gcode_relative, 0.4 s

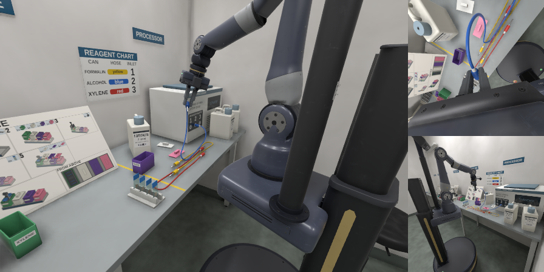R 437 67 302, 18 20 -96, -42 -87 -26, 15. Base. Camera -163 557 447, 66 -66 -35, -69 -72 5

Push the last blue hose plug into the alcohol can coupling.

G91 G1 X3.2 Y-96.4 Z10.5 A-2.0 B-5.6 C3.0 S0.0
